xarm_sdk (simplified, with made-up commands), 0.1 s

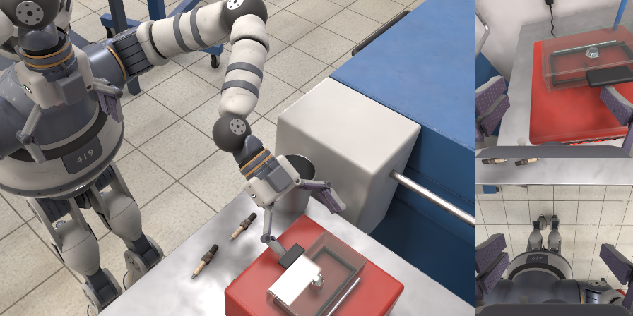R 272 -70 310, 0 0 -100, 0 -100 0, 120. L 592 148 126, 86 0 -50, -9 -98 -15, 120. Camera 800 -271 825, -46 49 -74, 73 69 0
right.set_servo_cartesian([272.0, -70.2, 310.1, 180.0, 0.0, 0.0])
right.set_gripper_position(850)
left.set_servo_cartesian([591.8, 147.5, 126.0, -163.2, -58.3, -19.4])
left.set_gripper_position(850)

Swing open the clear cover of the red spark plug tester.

right.set_servo_cartesian([272.2, -70.2, 309.9, 180.0, 0.0, 0.0])
left.set_servo_cartesian([592.5, 148.2, 128.0, -163.2, -58.4, -19.3])
